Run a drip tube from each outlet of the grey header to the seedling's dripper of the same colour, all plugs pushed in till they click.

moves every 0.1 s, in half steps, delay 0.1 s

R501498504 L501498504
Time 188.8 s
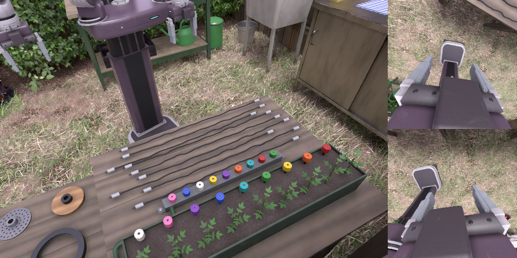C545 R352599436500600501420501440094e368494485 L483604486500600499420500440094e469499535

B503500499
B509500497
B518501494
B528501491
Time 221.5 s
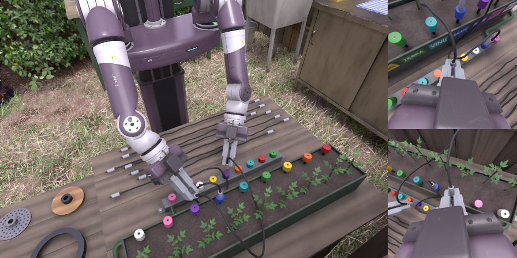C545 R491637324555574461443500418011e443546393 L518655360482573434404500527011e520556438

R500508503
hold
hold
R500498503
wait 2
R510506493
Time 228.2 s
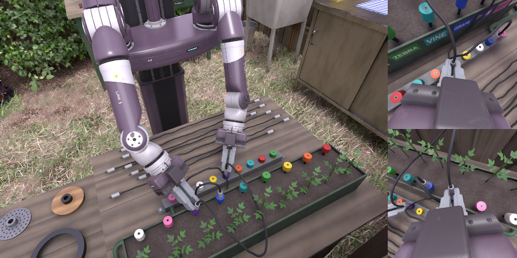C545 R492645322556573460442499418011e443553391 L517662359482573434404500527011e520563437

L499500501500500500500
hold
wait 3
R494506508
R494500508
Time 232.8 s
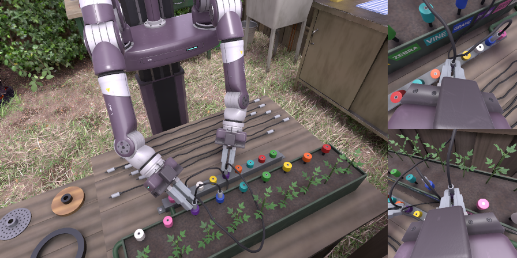C545 R491648323568555452443499418011e439564395 L517662359482572433404500526011e520564436

R498518504
R498512504
R498510504
hold
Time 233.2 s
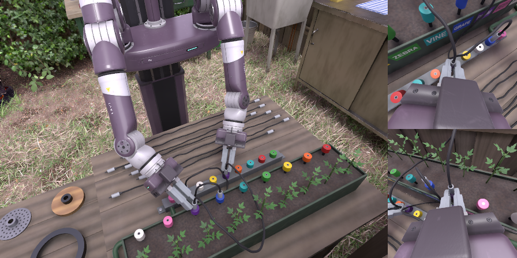C545 R491648323567557452443499418011e439563396 L517662359482573434404500527011e520563437

hold
R498510504503500503513 L499500501500500500513
hold
hold
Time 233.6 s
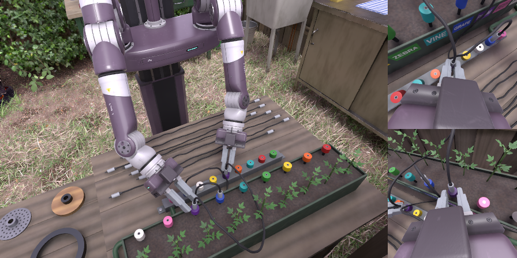C545 R490649323567558453443499418024e439564395 L517662359482573434404500527011e520563437

hold
hold
hold
hold
hold
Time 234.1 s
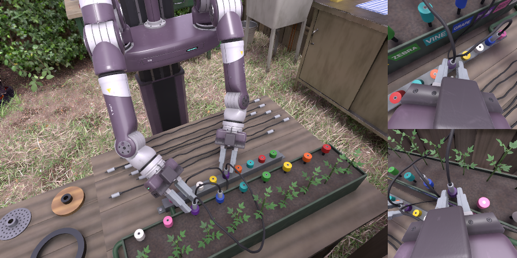C545 R490649323566558453443499418024e439564395 L517662359482573434404500527024e520563437

R504488502508500512500
R506480500517502522500
R504478499517502522500
R501482499512502516500
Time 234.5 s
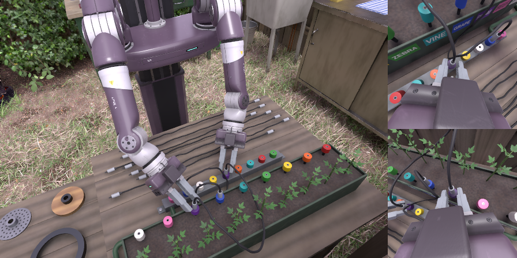C545 R491646323559569458442500419024e442555392 L517662359482573434404500527024e520563437

R501490501507500510500
L500498503
hold
hold
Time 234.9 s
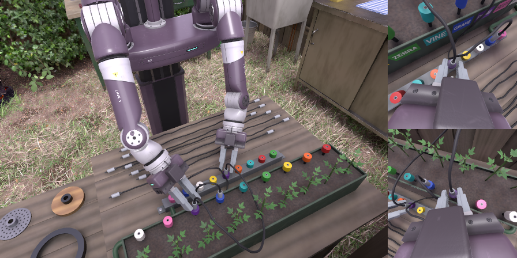C545 R491645323555573460442500419024e444552391 L517662359482573434404500527024e520563437

R499498501500500500476
hold
R500498503
hold
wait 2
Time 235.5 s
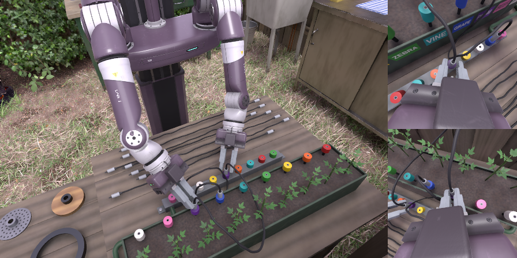C545 R491645323555573460442500419011e444552391 L517662359482573434404500527024e520563437

R500510503497500497500
R498522504496500493500
R498530504495500491500
R498536504497500497500
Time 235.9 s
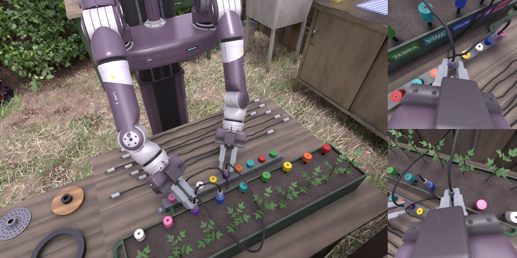C545 R491646323560567457442500419011e442556392 L517662360482572433404500527024e520563437

R500534503504502504500
R500534503509502510500
R500534503511500515500
R501534501512500516500
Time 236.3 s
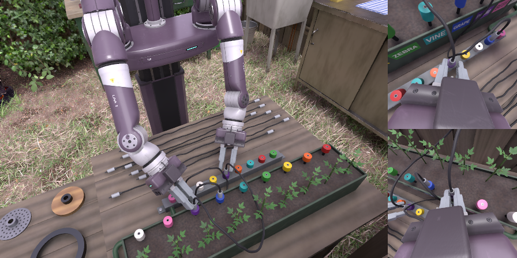C545 R491646323559569458442499419011e442556391 L517662360482572433404500527024e520564437

R500534503509502510500
R500532503503502503500
R500524503
R500516503504500504500
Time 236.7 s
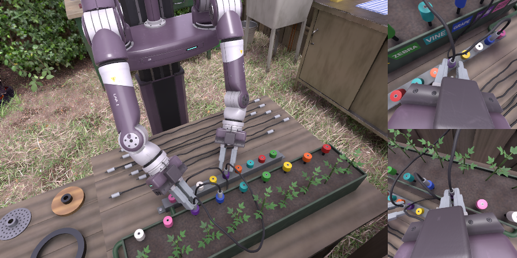C545 R491646323558569458442500419011e442556392 L517662360482572433404500527024e520564437

R500506503505500506500
R500500503
R500498503
hold
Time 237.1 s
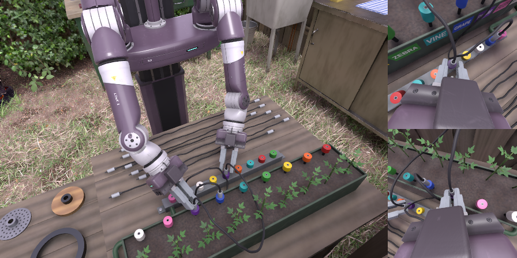C545 R491646323557571459442500419011e443554391 L517662359482573434404500527024e520563437

hold
R500498503500500503513
hold
R500498503500500500500
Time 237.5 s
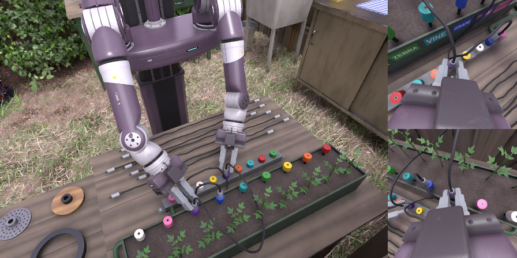C545 R491646323556572459442500419024e443553391 L517662359482573434404500527024e520563437

hold
hold
hold
R494488508 L502486511501500499500
R485474513497498503500 L505470520502500496500
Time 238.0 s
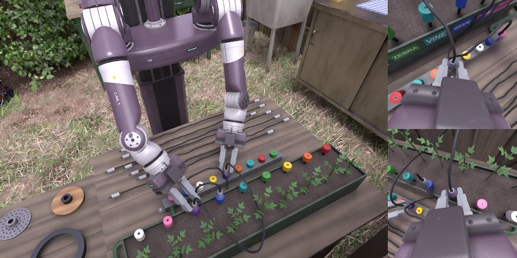C545 R491646323556572459442500419024e443552392 L517661360482573434404500527024e520562437

R475460520491494508500 L508452530502504490500e499444511
R472452523486492515500 L511440536505508485500
R475452517482490522500 L511434530510510478500
R478460514480486526503 L510438526513512472503
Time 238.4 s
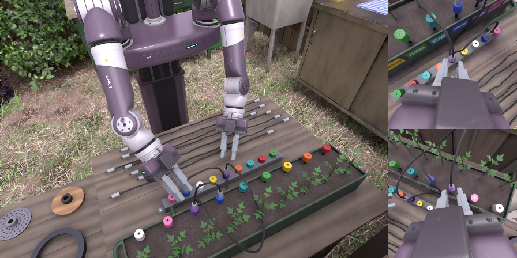C545 R485636327551573455447486416024e440543398 L519649367487577438406510531024e519548441

R482458510479486527500 L510434520513512470500
R484458509479490530500 L509434519513510470500
R481460509480492531500 L513432521516510470500
R475464509484492533500 L519434524517510471500
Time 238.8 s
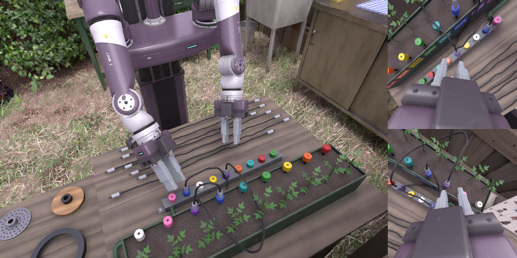C545 R481628329539575448460463416027e440535406 L522635371501584446413527540027e516532444

R464470514487494536500 L527442530517508471500
R455476519490496536500 L536452537520508471503
R443482524492496536500 L544464543521508473500
R435490526497496538503 L551476551524506473500
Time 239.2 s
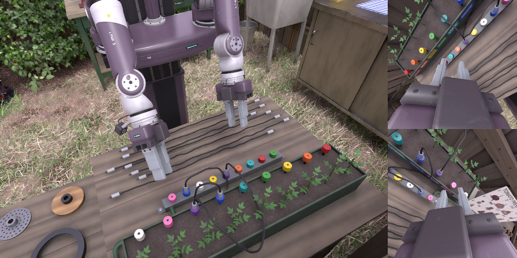C545 R471622332521579442476447419027e440527411 L529625378516589458422538550030e515517443

R432498526499498538500 L555486553525506474500
R429504529502498538500 L557496554525506474500
R429510529506498540500 L557506554525504477500
R430516530508498539500 L557512554527504479500
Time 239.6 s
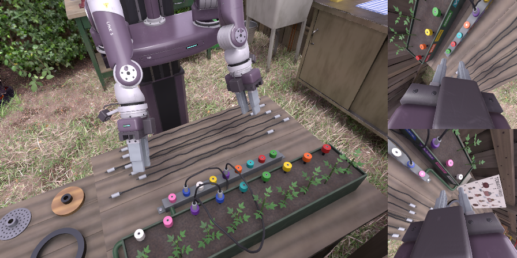C545 R456623338500583444494444417030e440521411 L541624389531591473431541560030e517513442

R433524530509498537500 L555522553529506479500
R436532528512498537500 L551530548529506479500
R442542525515496538500e518514460 L546538545528506480500e504518483
R446552524515496538500e521528457 L542546540529506482500e505524488
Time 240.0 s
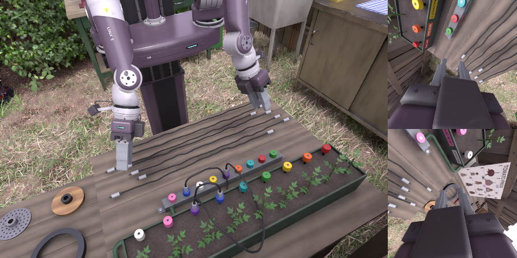C545 R443629343478584451511452413030e442521406 L552630400543590491440536571030e520518438

R452556522514496536500e522540459 L536552537531506483500
R456558520515496535500 L532556536531506483500
R464560519517494533500 L528558531531508483500
R468562518517492533500 L525560528532508485500
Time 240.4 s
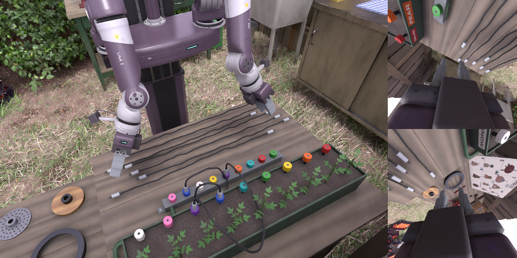C545 R433642347458581459526467409030e446532397 L559642407553584509447525581030e522531430

R471562515517492533500 L521560524530508486500
R472562514518492532500 L519560524529510487500
R477562513517492531500 L516560521529510487500
R481560512515490529500 L513558518528510489500
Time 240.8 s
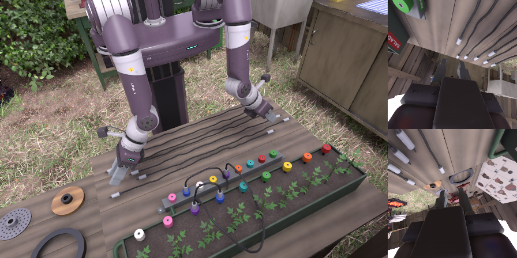C545 R427656350442574467537488408030e452548390 L564655411562575524454510588030e523548422

R485556511513492523500 L512556516522508491500
R487548509509494516500 L509548513516506494500
R490534507 L505534509
R496520504501498501500 L501520504501502499500
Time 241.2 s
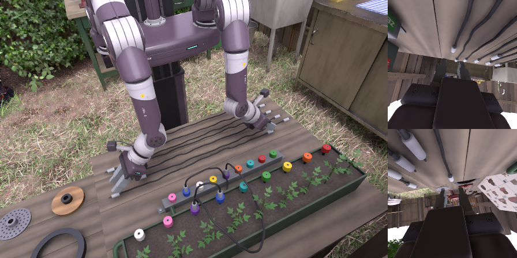C545 R424667351434568469542500409030e454561387 L566666414566569531458500591030e523561419

R498508504500500500500 L501508504
hold
hold
hold
hold
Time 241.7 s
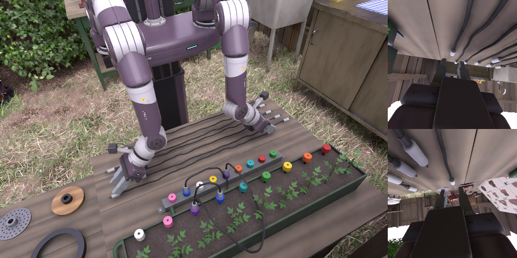C545 R424668351434568469542500409030e454562387 L566667414566568530458500591030e523563419

R493512495500500500492 L505514503500500500492
R488526489 L513528502
R489530491500502500500 L511528503
R493526495 L505524503
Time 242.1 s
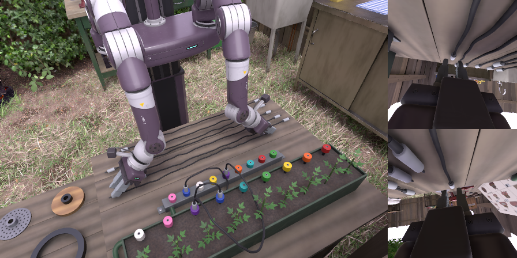C545 R422673349433568470541500409022e453567386 L568672414566568531458500591022e524567419

R496518501 L503518503
R498510504 L501510501
L499504501
hold
